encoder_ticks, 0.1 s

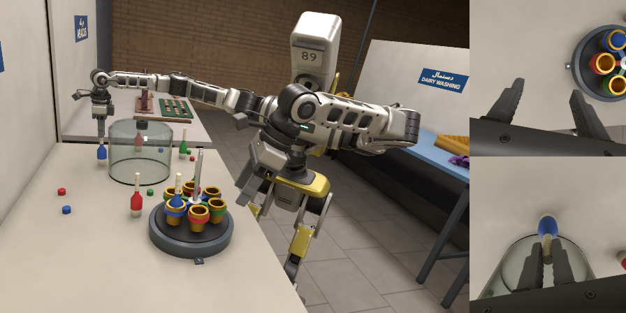R joints 118 82 -119 54 -86 91 16, 347 -674 140, 0 0 -100, -72 -70 0, 12. L joints 113 14 -102 58 -62 77 -17, 578 28 277, 17 -30 -94, -87 -50 0, 60. Torso joints 330. Base. Camera 1072 220 571, -84 -38 -39, -46 87 16
3386,2983,698,2658,1066,3085,2233,12,3332,2203,885,2711,1343,2924,1855,60,330,0,0,2048

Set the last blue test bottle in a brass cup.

3403,2950,682,2642,1081,3096,2251,0,3332,2203,885,2710,1343,2924,1854,60,330,0,0,2048
